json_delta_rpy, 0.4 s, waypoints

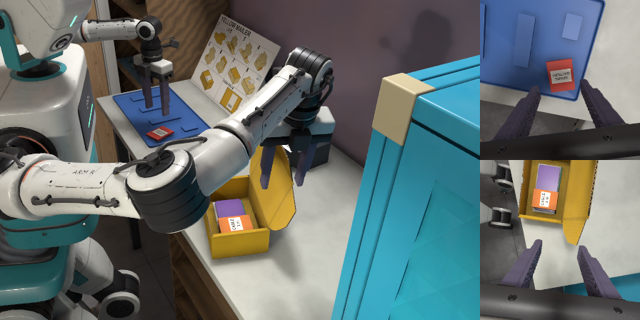R 515 -183 257, -3 21 -98, 100 0 -3, 60. L 286 449 110, 1 0 -100, 64 -77 1, 68. Base. Camera 285 -853 780, 17 81 -56, 98 -19 2

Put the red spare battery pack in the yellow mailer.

{"right": {"position": {"x": 0.0, "y": 0.1, "z": 0.0}, "rotation": {"roll": -0.1, "pitch": 0.0, "yaw": 0.0}}, "left": {"position": {"x": 0.5, "y": -3.3, "z": -87.0}, "rotation": {"roll": 0.1, "pitch": 0.0, "yaw": -0.1}}, "base": {"forward": -0.1, "left": -0.1, "turn_left": 0.0}}
